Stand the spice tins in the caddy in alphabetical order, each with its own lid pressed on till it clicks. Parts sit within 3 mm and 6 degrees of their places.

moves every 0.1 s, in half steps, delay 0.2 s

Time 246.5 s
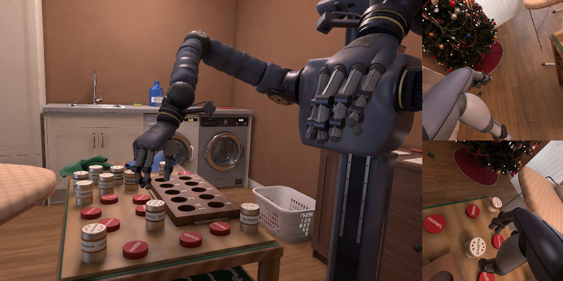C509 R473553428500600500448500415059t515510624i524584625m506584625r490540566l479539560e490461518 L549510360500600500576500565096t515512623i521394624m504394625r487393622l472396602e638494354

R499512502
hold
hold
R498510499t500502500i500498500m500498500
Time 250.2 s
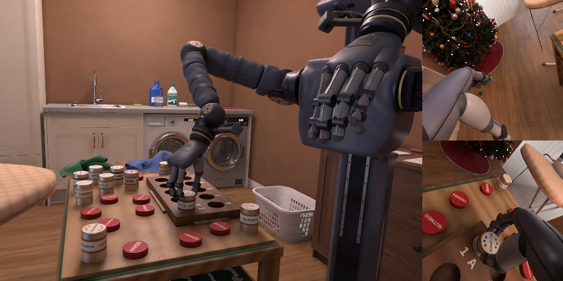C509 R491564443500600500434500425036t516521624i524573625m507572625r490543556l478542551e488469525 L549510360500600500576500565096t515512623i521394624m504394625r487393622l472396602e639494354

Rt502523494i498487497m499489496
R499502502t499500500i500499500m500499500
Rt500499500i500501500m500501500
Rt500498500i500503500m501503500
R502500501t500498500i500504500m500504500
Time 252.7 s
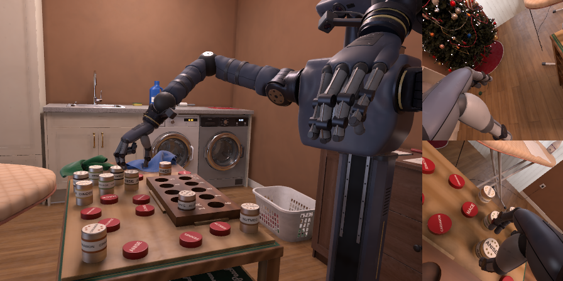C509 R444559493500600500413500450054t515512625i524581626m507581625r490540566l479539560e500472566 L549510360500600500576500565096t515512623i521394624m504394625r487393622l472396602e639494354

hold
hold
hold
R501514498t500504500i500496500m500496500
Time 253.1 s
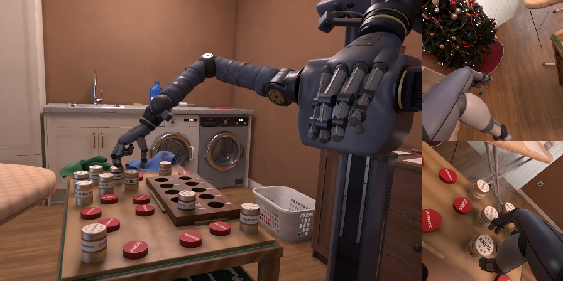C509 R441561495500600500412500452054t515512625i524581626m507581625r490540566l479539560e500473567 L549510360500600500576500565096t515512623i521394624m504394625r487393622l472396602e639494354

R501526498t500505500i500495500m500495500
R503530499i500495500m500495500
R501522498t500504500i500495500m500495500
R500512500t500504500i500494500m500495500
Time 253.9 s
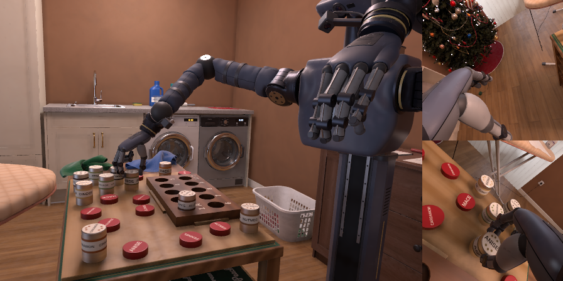C509 R441566495499600500412500452040t515517625i524572626m507573626r490540566l479539560e498475565 L549510360500600500576500565096t515512623i521394624m504394625r487393622l472396602e639494354

R516472487t505545482i498478493m500479492
R529464475r500500497l501501497
R545464462t505544482i497476492m500477491r500500497l501501497
R562468447
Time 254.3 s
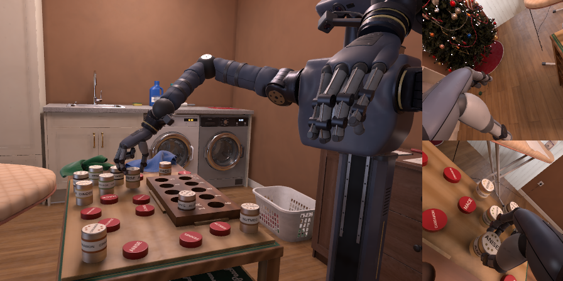C509 R445562492499600500412500452036t515521624i525571625m507572625r490540563l479539557e499474566 L549510360500600500576500565096t515512623i521394624m504394625r487393622l472396602e639494354

R573474434r500500497l500500498
R582482429
R585488426m498477491r500501497l500500498
R585494426
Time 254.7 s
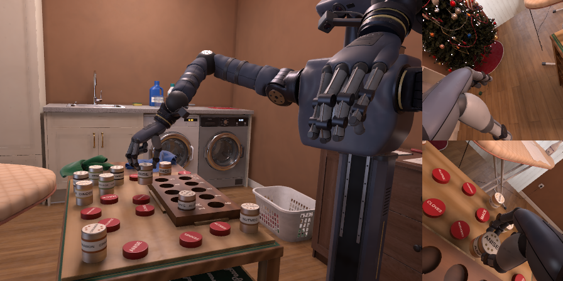C509 R457556481499600500412499452036t514521624i525571625m507572625r490540560l479540554e498471563 L549510360500600500576500565096t515512623i521394624m504394625r487393622l472396602e639494354

R582498429
R573504436t506544481i496476492r499501498l500501499
R563510445
R546514460
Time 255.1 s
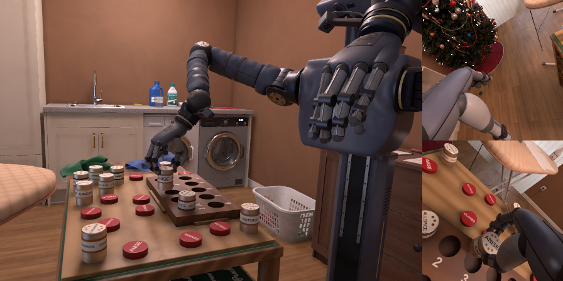C509 R477556464499600500412499452036t514521624i524571625m506572625r490541557l479540552e492464545 L549510360500600500576500565096t515512623i521394624m504394625r487393622l472396602e639494354

R532516474r500501499l500501499
R516510487
hold
hold
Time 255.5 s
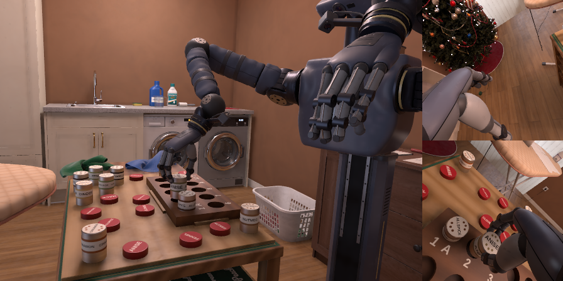C509 R484559458499600500412500452036t515521624i524571625m506572625r490542556l478541551e490464535 L549510360500600500576500565096t515512623i521394624m504394625r487393622l472396602e639494354

hold
hold
R500502500
R500506500
R500516500
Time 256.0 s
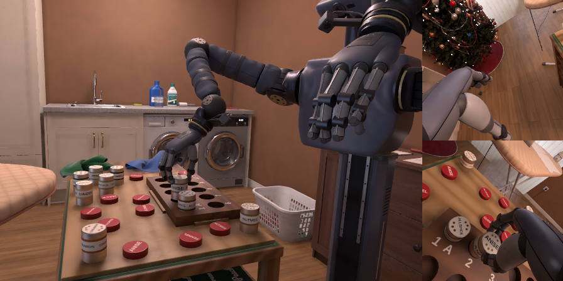C509 R484559458500600500412500452036t515521624i524571625m506572625r490543556l478542551e490465535 L549510360500600500576500565096t515512623i521394624m504394625r487393622l472396602e639494354

R500524500
R500526500
R500522500
R502514501
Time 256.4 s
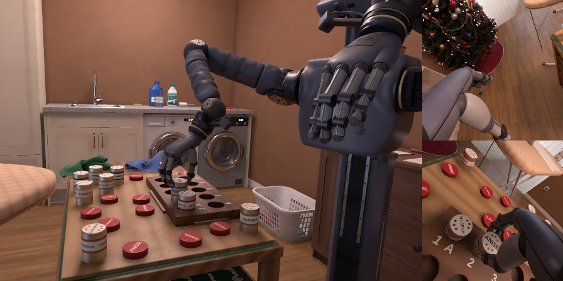C509 R484562458500600500412500452036t515521624i524571625m506572625r490543556l478542551e489466533 L549510360500600500576500565096t515512623i521394624m504394625r487393622l472396602e639494354

hold
hold
hold
Rt505534489i498481495m500483494
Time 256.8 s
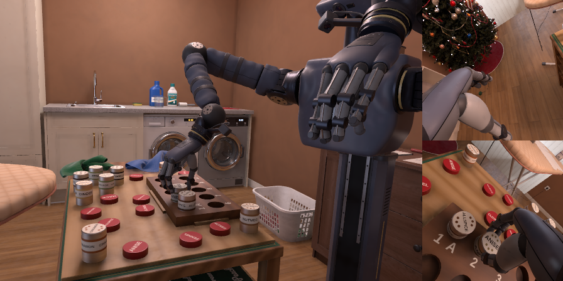C509 R484565458500600500412500452036t515521624i524571625m506572625r490543556l478542551e488468532 L549510360500600500576500565096t515512623i521394624m504394625r487393622l472396602e639494354

R498502499t501512498i499493499m500494499
Rt500499500i500501500m500501500
R500502500t500498500i500502500m500502500
R501502503t500498500i500504500m500503500
R501498503t500497500i500504500m500504500
R499484502t500491500i499509500m500510500r500500503l500499504
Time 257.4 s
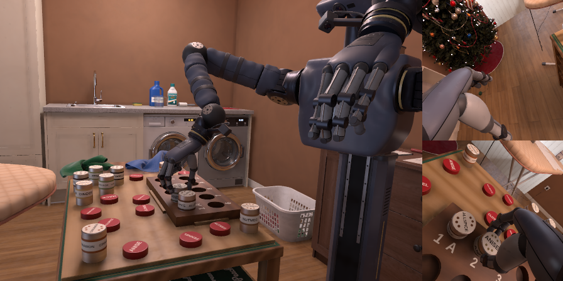C509 R484565458500600500412500452042t515517625i524574626m506575625r490543556l478542551e488468532 L549510360500600500576500565096t515512623i521394624m504394625r487393622l472396602e639494354

R492470503t500494500i499506500m500507500r500499503l500499503
R474468511t500497500i500503500m500503500r500498507l501498506
R451472521t500501500r500499504l501499503
R427480531l500500503
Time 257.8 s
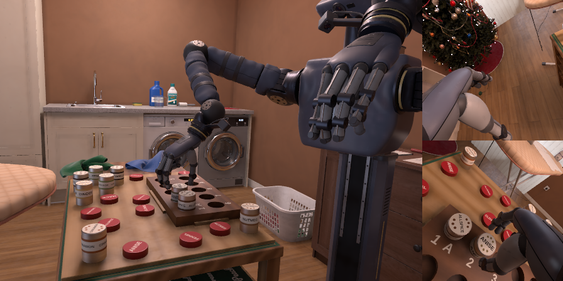C509 R482560459499600500412500452056t515511625i523581626m506582625r490541560l478540555e490466536 L549510360500600500576500565096t515512623i521394624m504394625r487393622l472396602e639494354

R411486536r500500502l500500502
R403492539
R403496539r500500502
R405500540r500500502l501500501
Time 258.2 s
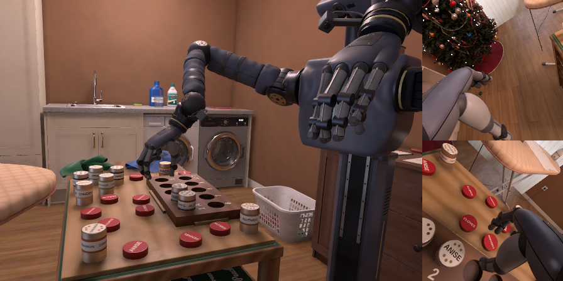C509 R464557466500600500412500452054t515512625i524581626m506582626r490541563l478540558e492465546 L549510360500600500576500565096t515512623i521394624m504394625r487393622l472396602e639494354

R403500539
R403502539
R405504540r500499501
R412508536
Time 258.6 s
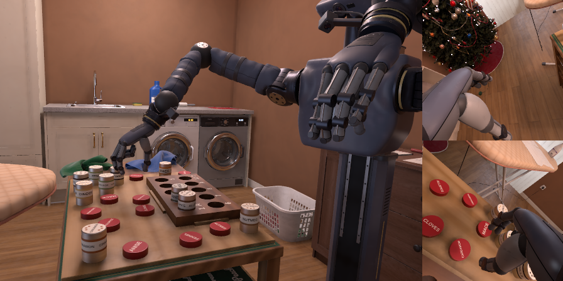C509 R443557475500600500412500452054t515512625i524581626m506582626r490541565l479539559e493466549 L549510360500600500576500565096t515512623i521394624m504394625r487393622l472396602e639494354

R421510531
R444512523
R467514513
R487508506
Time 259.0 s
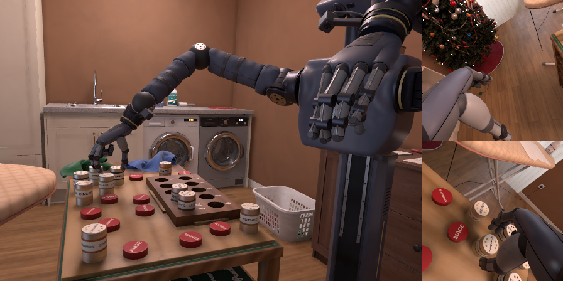C509 R428559481500600500412500452054t515512625i524581626m506582626r490540566l479539559e492467546 L549510360500600500576500565096t515512623i521394624m504394625r487393622l472396602e639494354

hold
hold
R500500500
R500504500t500504500i500496500m500496500
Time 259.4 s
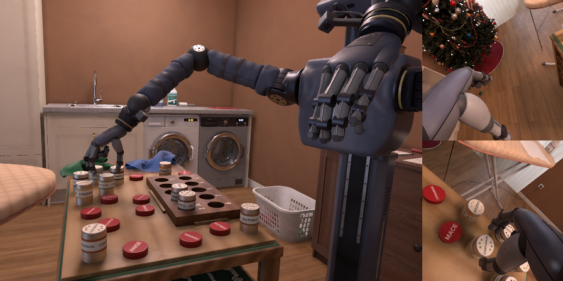C509 R425561482500600500412500452054t515512625i524581626m506582626r490540566l479539559e491469545 L549510360500600500576500565096t515512623i521394624m504394625r487393622l472396602e639494354

R500514500t500505500i500495500m500495500
R502524501501500498500i500495500m500495500
R500526500t500504500i500494500m501495500
R500522500t500504500i500494500m501495500
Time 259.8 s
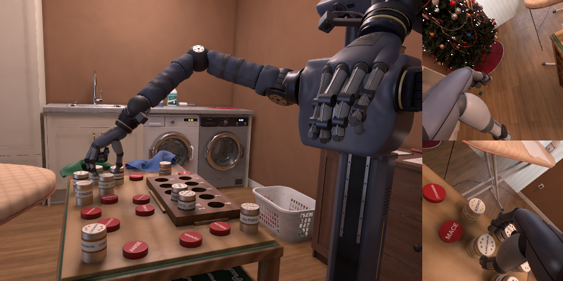C509 R425563482500600500412500452047t515516625i524577626m506578626r490540566l479539559e490469544 L549510360500600500576500565096t515512623i521394624m504394625r487393622l472396602e639494354

R500514500t500504500i500494500m500495500
Rt500499500i500499500m500498500
Rt502517497i499491498m499493498r500501499l500500499
R502498501t503534489i498484495m499485494r500500497l500500497
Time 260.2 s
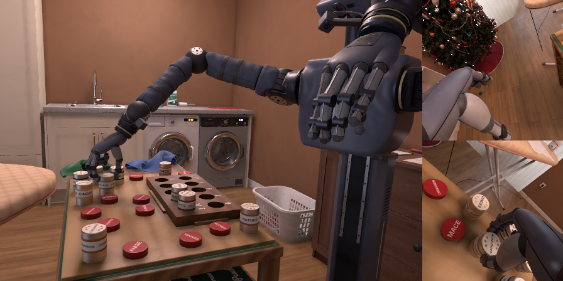C509 R425566482500600500412500452040t515517625i524572626m506573626r490540566l479539559e489471543 L549510360500600500576500565096t515512623i521394624m504394625r487393622l472396602e639494354

R509486499t505545481i497477492m499479491
R519474497t505543483r500500497
R537468493t505543482i497475492m500478491r500500497l501501498
R556470490r500500497l501501498
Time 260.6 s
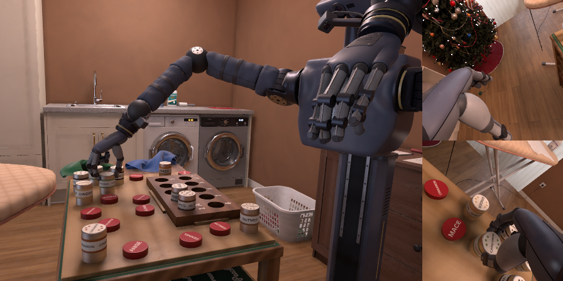C509 R426565482500600500412501452036t515521624i524571625m505572625r490540563l479540556e490470543 L549510360500600500576500565096t515512623i521394624m504394625r487393622l472396602e639494354

R576474487r500500497l501501498
R591480487r500500497l500500498
R599482483500500500500
R604486481i495476492r500501498l500500498
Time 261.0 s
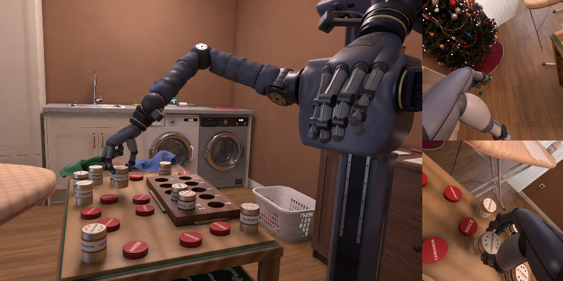C509 R440559480500600500412500452035t515521624i526571625m506572625r490540560l479541554e493467550 L549510360500600500576500565096t515512623i521394624m504394625r487393622l472396602e639494354

R604490481
R602492482
R589498486r499501499l500501499
R576504487
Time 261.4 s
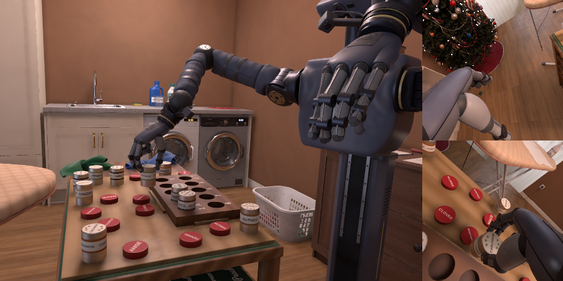C509 R462556476500600500412500452036t515521624i524571625m506572625r490541558l479541552e496467556 L549510360500600500576500565096t515512623i521394624m504394625r487393622l472396602e639494354

R556512490
R537516493r500501499
R519512497
hold
